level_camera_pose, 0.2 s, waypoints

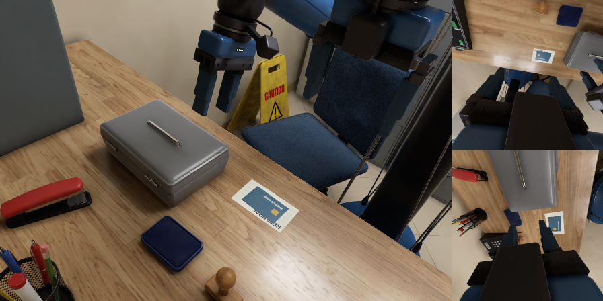R 1 328 477, -19 95 -23, 70 30 65, 48. L 168 215 332, 0 100 0, -73 0 69, 94. Camera 533, 5 67 74, 100 -7 0
R500582369481595477570530565048 L542554333500600500427500569094

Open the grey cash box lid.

R499586382466586463562550560048
